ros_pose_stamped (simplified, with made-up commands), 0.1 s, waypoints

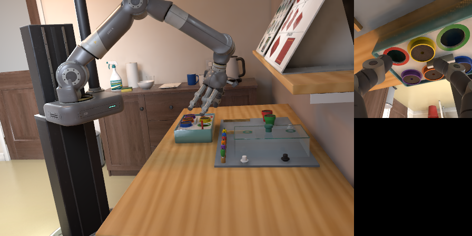R 408 461 122, -31 0 -95, 7 -100 -2, 62, tips 0 -44 176, 30 121 160, 0 42 178, -30 124 157. Base. Camera 1184 -564 422, -67 69 -26, 73 68 -9
pose: {position: {x: 0.4084, y: 0.4605, z: 0.1218}, orientation: {x: -0.987, y: -0.035, z: 0.159, w: 0.007}}
gripper: {position: 0.0619}
thumb: {thumb_x: 0.0000, thumb_y: -0.0436, thumb_z: 0.1760}
index: {index_x: 0.0303, index_y: 0.1209, index_z: 0.1604}
middle: {middle_x: 0.0000, middle_y: 0.0417, middle_z: 0.1780}
ring: {ring_x: -0.0303, ring_y: 0.1241, ring_z: 0.1571}
base: {forward: 0.0000, left: 0.0000, turn_left: 0.000}

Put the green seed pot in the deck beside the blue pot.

pose: {position: {x: 0.4557, y: 0.4944, z: 0.1228}, orientation: {x: -0.988, y: -0.141, z: 0.057, w: 0.008}}
gripper: {position: 0.0621}
thumb: {thumb_x: 0.0000, thumb_y: -0.0440, thumb_z: 0.1760}
index: {index_x: 0.0303, index_y: 0.1235, index_z: 0.1580}
middle: {middle_x: 0.0000, middle_y: 0.0413, middle_z: 0.1780}
ring: {ring_x: -0.0303, ring_y: 0.1240, ring_z: 0.1571}
base: {forward: 0.0000, left: 0.0000, turn_left: 0.001}
